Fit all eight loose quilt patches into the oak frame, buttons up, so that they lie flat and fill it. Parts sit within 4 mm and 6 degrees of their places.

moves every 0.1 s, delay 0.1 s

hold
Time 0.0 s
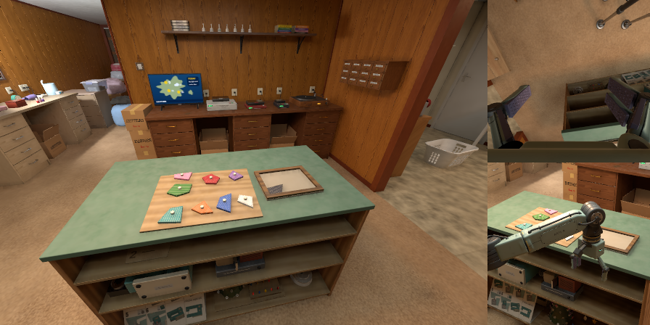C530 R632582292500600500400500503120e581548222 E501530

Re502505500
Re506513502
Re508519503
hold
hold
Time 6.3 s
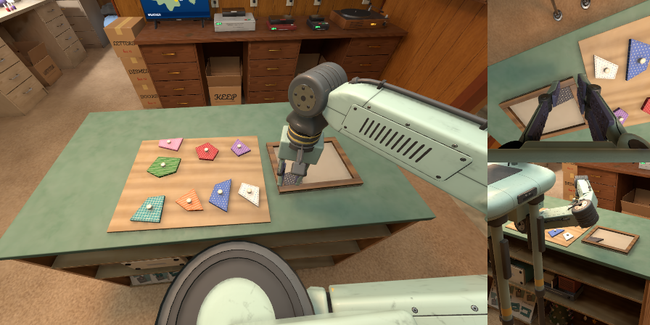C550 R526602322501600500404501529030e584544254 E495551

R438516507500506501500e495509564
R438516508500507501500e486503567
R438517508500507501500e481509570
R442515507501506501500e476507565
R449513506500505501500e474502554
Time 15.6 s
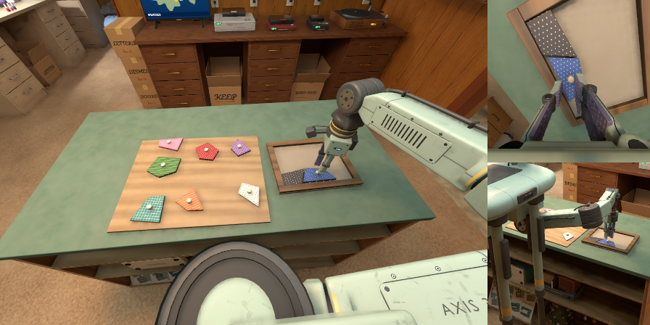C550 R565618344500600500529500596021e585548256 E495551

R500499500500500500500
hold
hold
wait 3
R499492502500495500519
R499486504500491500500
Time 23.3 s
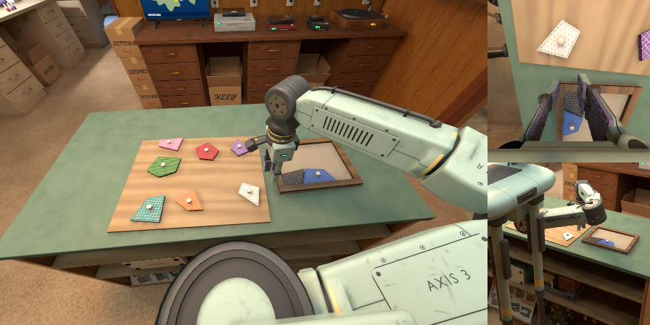C550 R517612333501600500478500598030e583547271 E495551

R437500486500483501500e482492544
R437500486500483501500e478498550
R437500486500483501500e474511558
R436500486500484501500e467509560
R437501486500484501500
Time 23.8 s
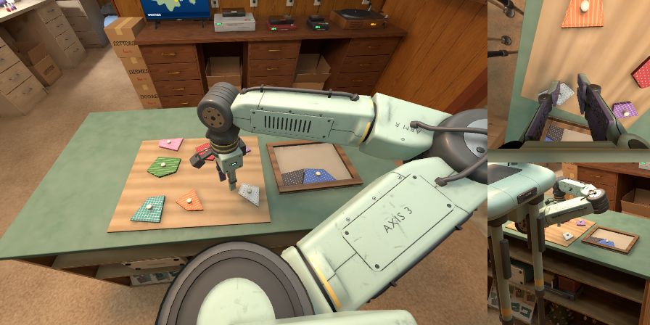C550 R485612326500600500451500587030e570547298 E495551

R436500486500483500500
R437500486500483500500
R437500486499484501500e441494544
R437501486499484501500e439497539
R440501486500484501500e439513538
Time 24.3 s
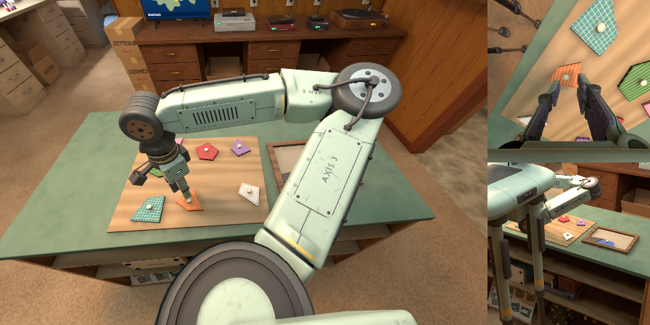C550 R452612319501600500427501569030e541544324 E495551

R444502487500485501500e442518532
R454502490500488501500
R468503493500492501500
R482502497501495501500
hold
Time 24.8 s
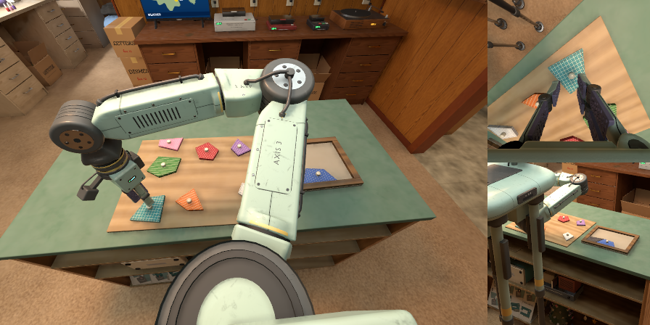C550 R432613315501600500416501554030e519548334 E495551

R499500500
hold
hold
R500509500
R500518500
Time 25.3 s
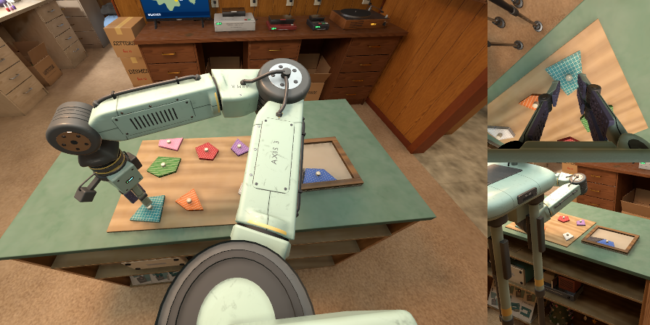C550 R431614315500600501416500554030e519549334 E495551

R500523500
R500522500
R501517500
R501511500
R500505500
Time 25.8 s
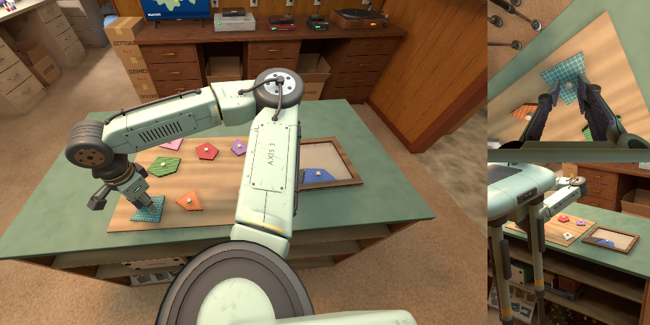C550 R431624315500600500416500554030e519554336 E495551

R500502500
hold
R500500501500500500481
hold
R500500500
hold
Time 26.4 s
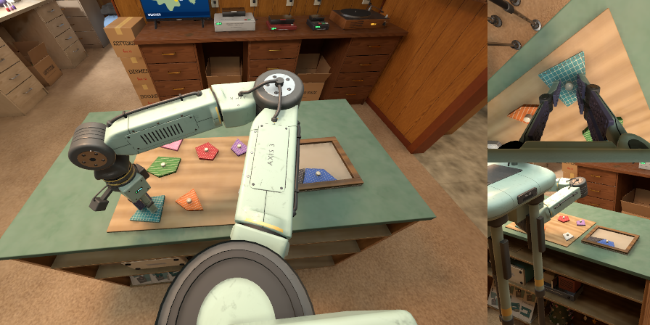C550 R431624315500600500416500554021e519554336 E495551

hold
hold
R500499500
R500494500e501495499
R500487500e502491498
R500481500e502489497
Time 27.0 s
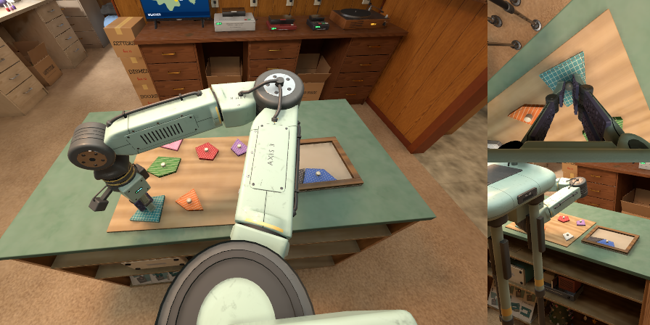C550 R431623315500600501416500554012e519552336 E495551

R500480500e502491497
R500487500e501494498
R500494500
hold
hold
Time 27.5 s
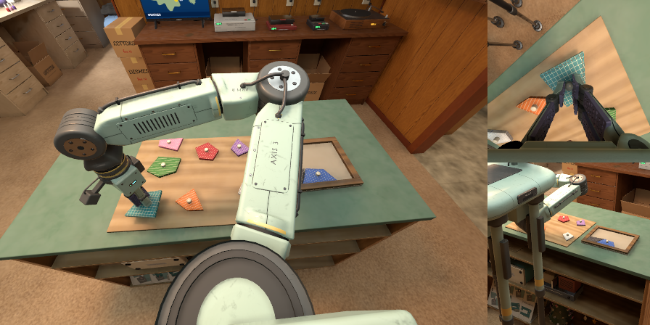C550 R432617315500600501416500554012e519550335 E495551

R507496503499503500500
R517491506500506500500
R531490512500511500500
R544492517500515500500
R553495521500519500500e559500475
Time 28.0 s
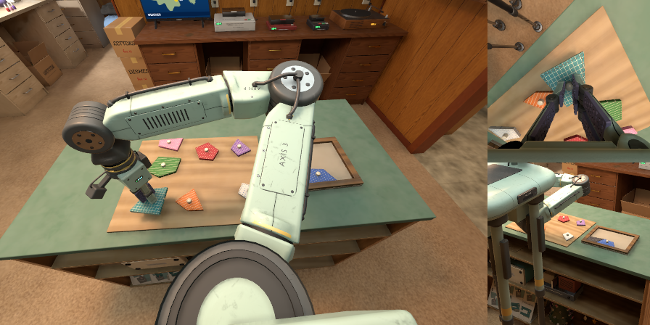C550 R440613318500600500422500563012e533549330 E495551

R557498522500520500500e560499468
R558499523500520500500e557501464
R560500524500520499500e554503461
R559500523500521499500e548505460
R558500523500521499500e542505459
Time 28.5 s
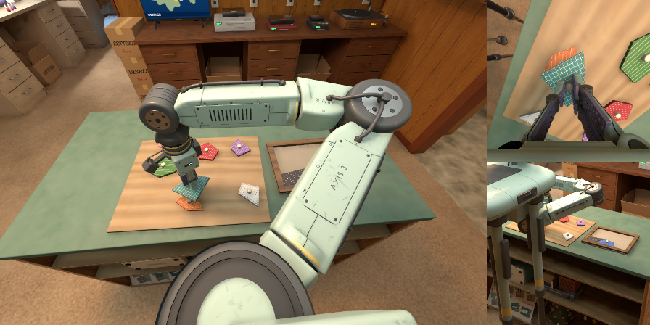C550 R470612329500600500448500586012e561551311 E495551

R559500523500521499500e538504458
R560500523500520499500e533504458
R558500523500520499500e527503461
R558500523500521499500e522504464
R558500523500521499500e518504468
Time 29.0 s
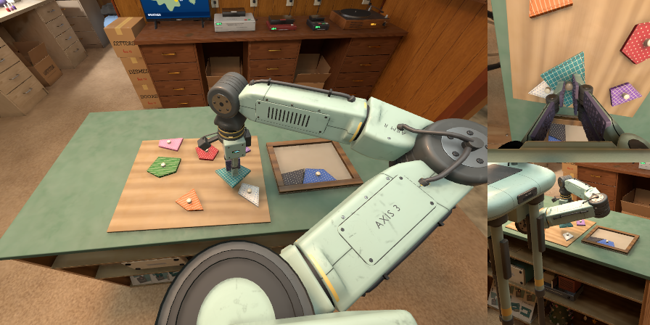C550 R500612341500600500483500599012e578553290 E495551

R558500523500520499500e514503472
R560501524500520499500e511501475
R557502523500520500500e508502480
R554503522500519499500e507503484
R548503519501517499500e504503490
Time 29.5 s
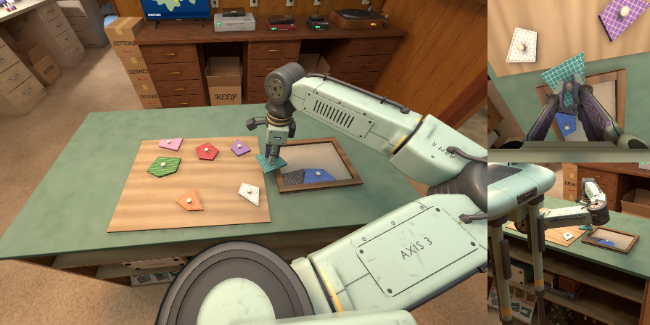C550 R531613352499600499520501598012e583555278 E495551

R535504514501512499500e503502493
R523506509500508499500
R510508505500504499500
R503511502
hold
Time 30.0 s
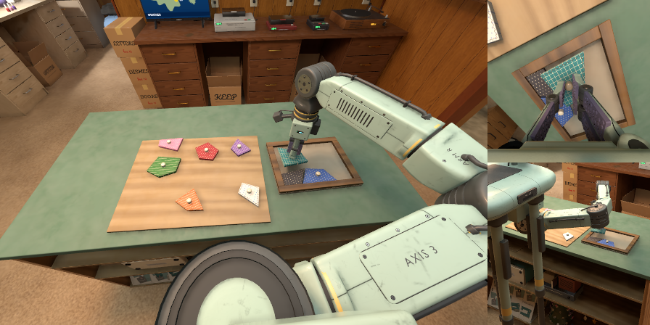C550 R544616357500600499536501593012e584557276 E495551

R499503500
R499500500
hold
R499501500
R499506500
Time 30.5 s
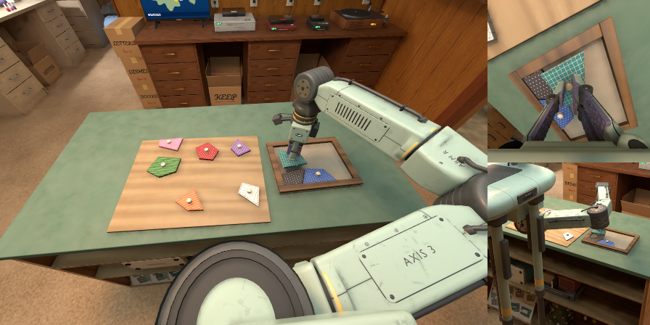C550 R544617357501600500536500593012e584558277 E495551

R498511500500499500500
R498513500
R499511500
R500509500
R500507500
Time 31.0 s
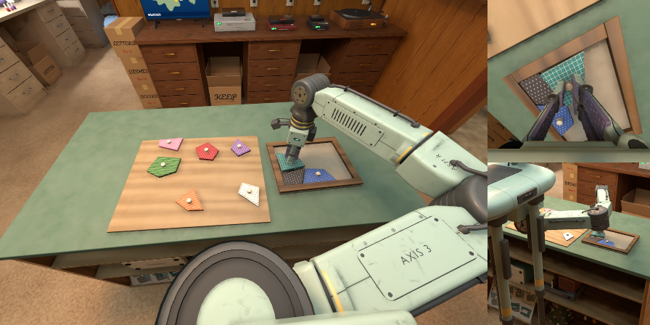C550 R543623357501600499535500594012e584561277 E495551

R499506499
R499504497
R499502498
hold
hold
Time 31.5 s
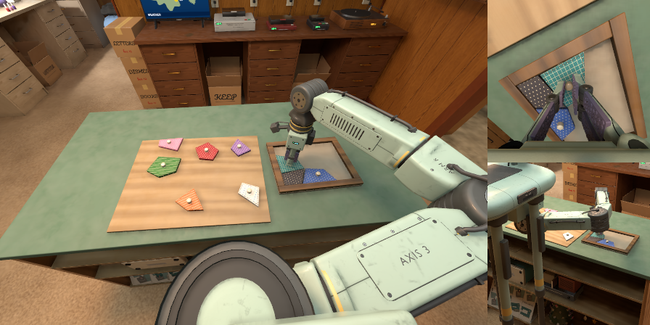C550 R543625357501600500535500594012e585561277 E495551

R499501500500500501514
hold
hold
hold
hold
